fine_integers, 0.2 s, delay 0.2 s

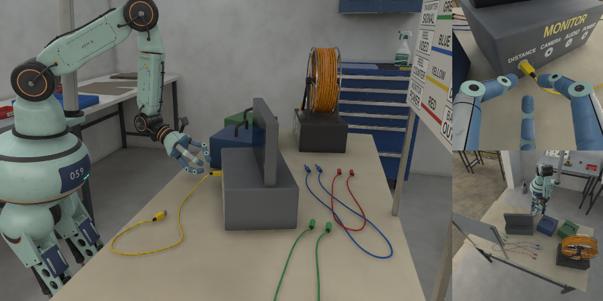R 479 86 66, 87 -30 -40, -46 -78 -41, 30, tips 0 -23 147, 20 12 146, -20 12 147. Base. Camera 842 -911 493, -26 90 -34, 96 27 0
47865,8551,6572,-23631,10039,-16804,3022,0,-2323,14672,2002,1191,14644,-1965,1156,14673,0,0,0

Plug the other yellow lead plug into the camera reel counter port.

43938,13905,9651,-25730,6958,-14990,3207,0,-2392,14672,2114,1239,14646,-2042,1213,14673,-3,10,1
